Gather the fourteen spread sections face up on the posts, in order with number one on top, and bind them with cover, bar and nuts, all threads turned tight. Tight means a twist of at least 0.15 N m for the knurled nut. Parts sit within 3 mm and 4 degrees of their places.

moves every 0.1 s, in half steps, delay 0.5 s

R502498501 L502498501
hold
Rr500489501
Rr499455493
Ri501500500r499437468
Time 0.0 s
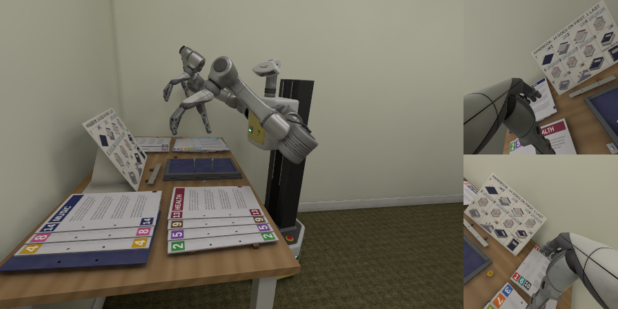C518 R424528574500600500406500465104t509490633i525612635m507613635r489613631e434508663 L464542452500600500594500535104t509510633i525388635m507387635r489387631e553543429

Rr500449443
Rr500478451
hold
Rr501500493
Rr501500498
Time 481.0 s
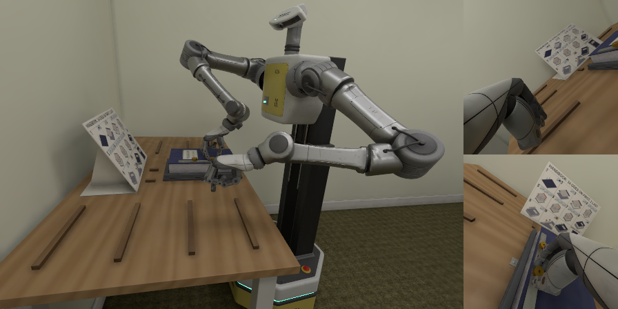C518 R480581492500600500400500496017t516533634i525566635m506567635r489544570e453475528 L489577407462593502592538495000t522453587i519448634m506453580r489457572e618537393

R501498506500562500500t503532486i497488495m500484492r500501497
Rt502528488i497491496m499485493r500501497
R505498506500504500500t501525490i498494498m500483492
Rt501524491i499495498m499483493r500501498
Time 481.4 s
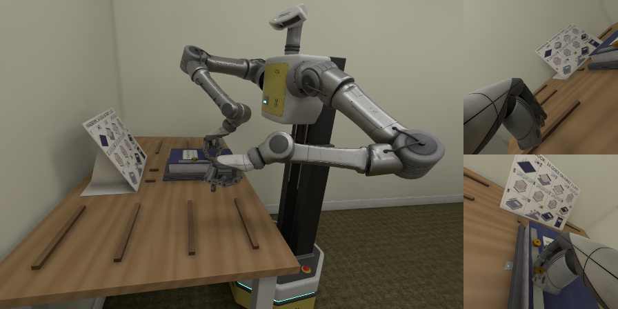C518 R480581492500600500407500536013t516536633i526563634m505567635r490544566e453480527 L489577407462593502592538495000t522453587i519448634m506453580r489457572e618537393

Rt501523491
Rt500523492r499502499
Rt500522492
Rt500523491
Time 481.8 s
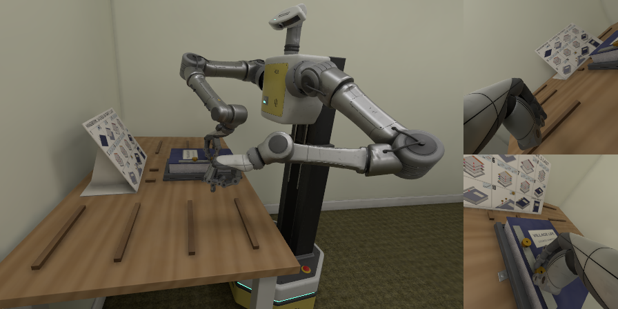C518 R480581491500600500426500567012t516537633i525561633m507569635r489545562e452487527 L488577407462593502592538495000t522453587i519448634m506453580r489457572e618537393

Rt500517494i499496499m500487495
Rt500506498i500499499m500495498
Rt500499500i500500499m499500500
Ri500501500m500501500
hold
Rt500499500i499501500m500501500
Rt500498500i499503500m500503500
Rt499492500i500509500m500507499r501498503
Rt498491500i500511501m501506500r501497507
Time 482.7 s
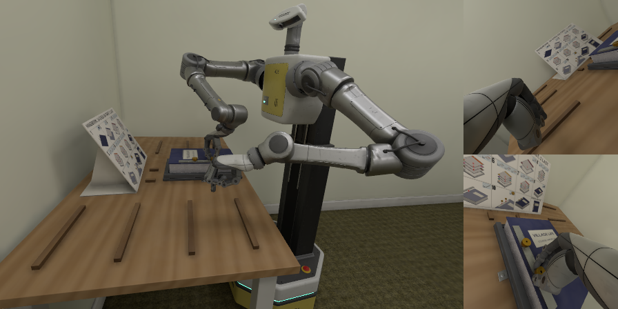C518 R480581491500600500426500567014t516535633i526562634m505570636r489547560e452487527 L488577407462593502592538495000t522453587i519448634m506453580r489457572e618537393

Rt499494500i499510501m501502500r501497507
R502498501500494500500i500504501m501499500r500499506
R500498503500462500500r500500504
R500498503500434500500i500498500
R502498504500450500500t500501501i500499500r500500502
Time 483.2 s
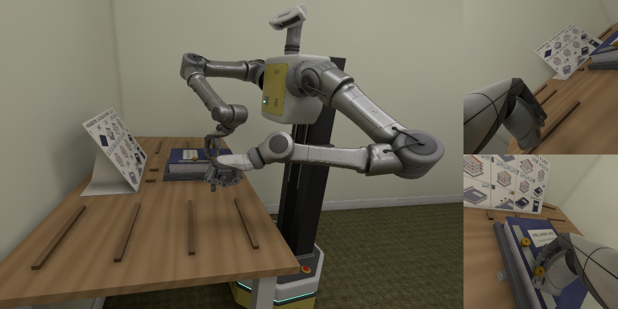C518 R480581492500600500426500567023t515532634i526568634m506574635r489546561e452487527 L488577407462593502592538495000t522453587i519448634m506453580r489457572e618537393

R502498507500482500500
hold
hold
Rt500503500i500499500m500498500
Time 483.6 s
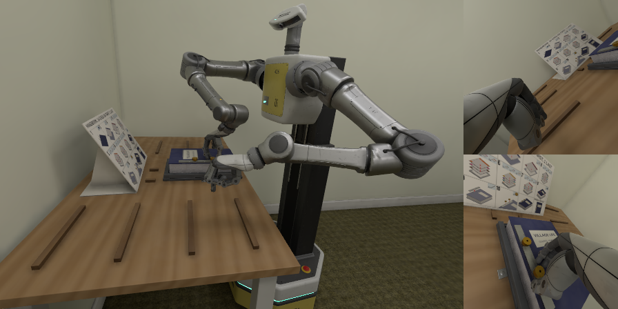C518 R480581492500600500418500558035t514525634i526576635m507576635r490543569e453485527 L488577407462593502592538495000t522453587i519448634m506453580r489457572e618537393

Rt501506500i500495500m500495500
Rt501506500i500492500m500492500
Rt501505500i500495500m500495500
Rt501505500i500495500m500495500
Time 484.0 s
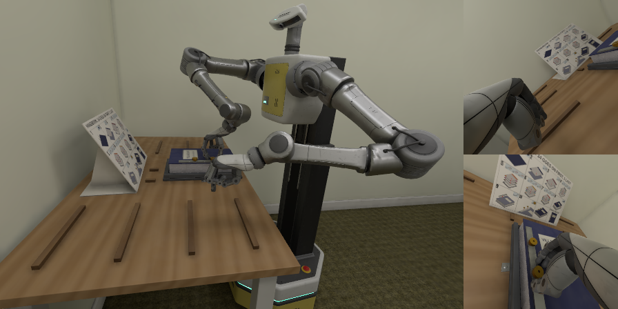C518 R480581493500600500408500538033t515526635i526575635m507576635r490543571e453482527 L489577407462593502592538495000t522453587i519448634m506453580r489457572e618537393

Rt500502499i500499500m500499500
Rt502517495i499492498m500493497r500500498
Rt503531487i497486494m499487493r500500497
R500498503500506500500t504536483i497483493m499484492r500500497
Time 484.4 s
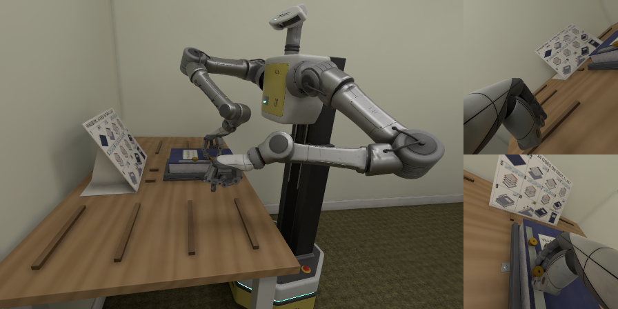C518 R480581493500600500408500538026t515530635i526572635m507572635r490543571e453482527 L489577407462593502592538495000t522453587i519448634m506453580r489457572e618537393

R500498503500544500500t504534485r500500497
R500498503499584502500t504535484i497483494m500484493r500500497
R500498503499600502500t504535484r500500497
R500498500500598500500t504533485i496484494m499486494r500500497
R500500503501562498500t503530487i497486495m498486494r500501497
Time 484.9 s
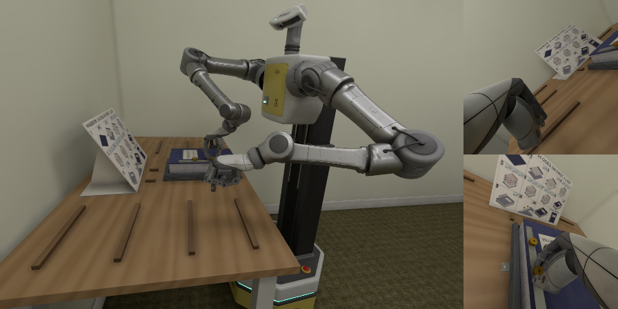C518 R480581493500600500408500539015t516535634i526566635m506566634r490543569e453482527 L489577407462593502592538495000t522453587i519448634m506453580r489457572e618537393

R504500505500524500500t502527489i498490496m498486494r500501497
Rt502525491
R504498505t502523492i497491497m500487495r500501498
Rt502522492m500488495
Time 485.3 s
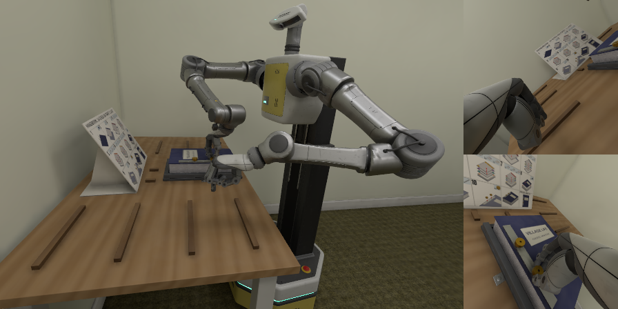C518 R481581493500600500437500578015t516535634i526566635m508567635r490543566e452489528 L489576407462593502592538495000t522453587i519448634m506453580r489457572e618537393

Rt501522492i497491497m500489495r499501499
Rt501522492i498491497r499501499
Rt501522492
R504498505500508500500t501523492m500488495
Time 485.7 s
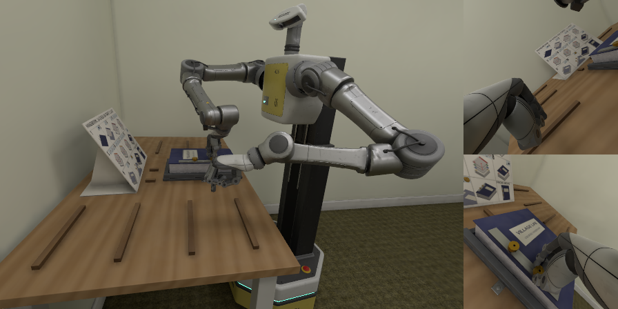C518 R480581492500600500461500592014t516536634i527565635m506567635r490545562e451493530 L489577407462593502592538495000t522453587i519448634m506453580r489457572e618537393

R504498505500546500500t501523492i497490497
R504500505498580499500t501523492
R505500504498562499500t501523491i497490496
R500500503500524500500t501523492m499490496
Rt501522492m499491496
Rt501522492
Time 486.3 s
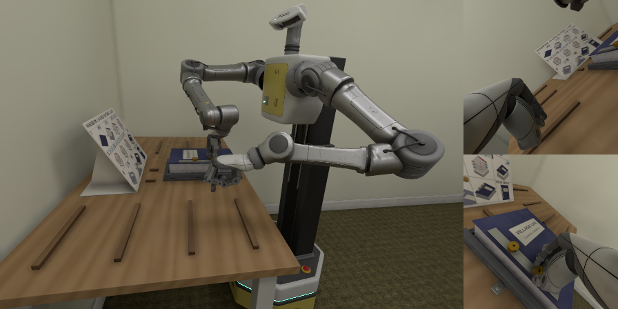C518 R480581492500600500462500593014t516536634i527565635m506567635r489546560e451494530 L488577407462593502592538495000t522453587i519448634m506453580r489457572e618537393

R499498504500502500500t501523492i497487496
R499498504t502524491i497486495
Rt502526490m500492496
Rt502525491
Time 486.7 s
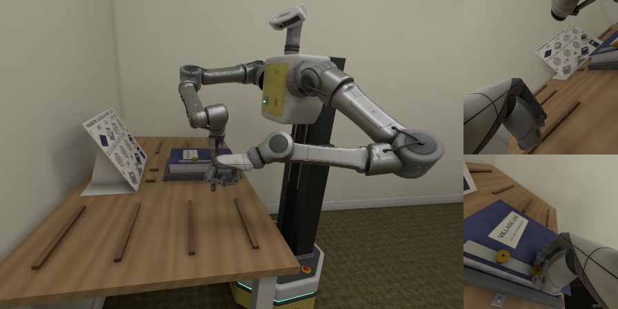C518 R481581492500600500501500600015t516534634i527567635m506565635r489546560e449499534 L489576407462593502592538495000t522453587i519448634m506453580r489457572e618537393

Rt501519494i497489497m500494498
Rt500506498i499496499m500498499
Rt500499500i500501500m500501500
Rm500501500
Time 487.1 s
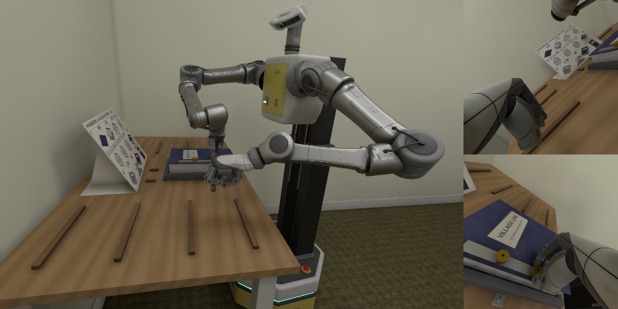C518 R481581492500600500502500600015t516535634i527567636m506564634r489546560e449499534 L489577407462593502592538495000t522453587i519448634m506453580r489457572e618537393

Ri500501500m500501500
Rt500500499i500501500m500502500
Rt500498500i500503500m500504500
Rt499494500i499506500m500508501r500499503
Rt498490500i499508500m501512501r501498506
Rt499493500i499506500m501508501r501497507
Rr500499506
Rr500500505
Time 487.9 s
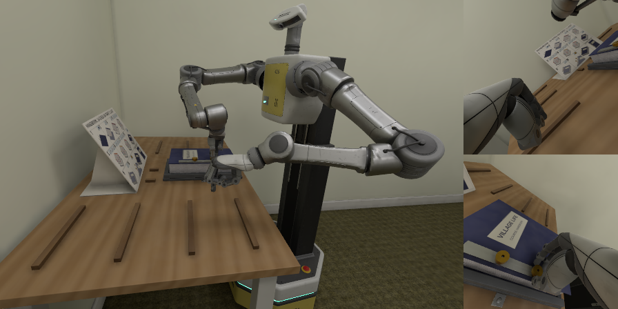C518 R481581492500600500502500600020t516532634i527569636m506566634r489546560e449499534 L488577407462593502592538495000t522453587i519448634m506453580r489457572e618537393

R500496503
R500476503t500501500r500500502
R498456506e494460505
R487452523e489440514
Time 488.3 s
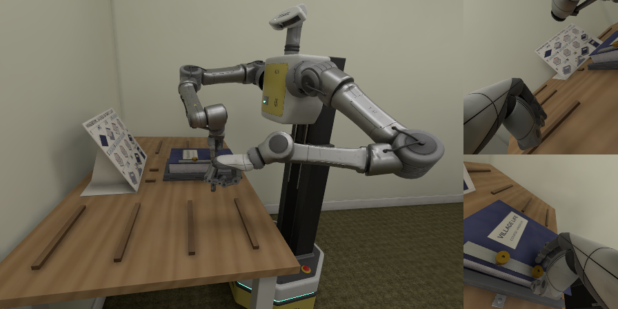C518 R481581493500600500502500600038t514523634i526577636m506578635r489543567e449499535 L488577407462593502592538495000t522453587i519448634m506453580r489457572e618537393

R474460546e480438535
R460472568
R449480582
R442480587
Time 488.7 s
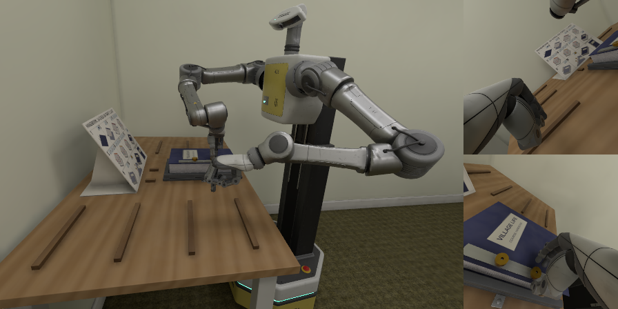C518 R480578493500600500502500600038t514523634i526578636m507578635r489544571e449498535 L488577407462593502592538495000t522453587i519448634m506453580r489457572e618537393

R444482588
R447482588
R445482587
R445482587
